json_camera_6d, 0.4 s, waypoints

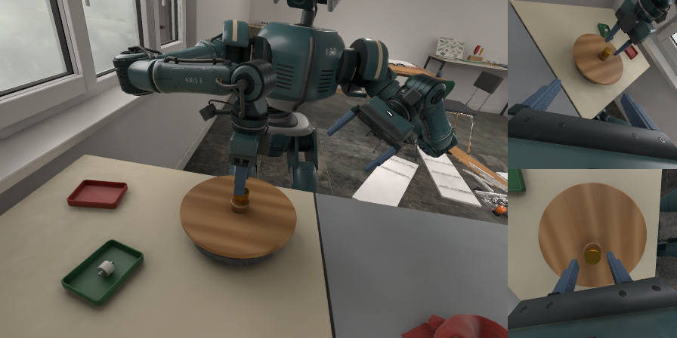R -25 25 553, -12 84 54, 13 -52 84, 52. L 218 -47 598, -79 62 4, -54 -72 44, 110. Base. Camera 460, 12 -84 -54
{"right": {"position": [-0.025, 0.025, 0.553], "rotation": [-0.984, -0.174, 0.048, 0.133, -0.521, 0.843], "gripper": 0.052}, "left": {"position": [0.218, -0.047, 0.598], "rotation": [-0.300, -0.330, -0.895, -0.539, -0.716, 0.444], "gripper": 0.110}, "base": [0.000, 0.000, 0.000]}

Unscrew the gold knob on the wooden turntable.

{"right": {"position": [-0.028, 0.052, 0.569], "rotation": [-0.922, -0.296, 0.250, 0.368, -0.464, 0.806], "gripper": 0.052}, "left": {"position": [0.218, -0.047, 0.598], "rotation": [-0.301, -0.329, -0.895, -0.539, -0.716, 0.444], "gripper": 0.110}, "base": [0.000, 0.000, 0.000]}
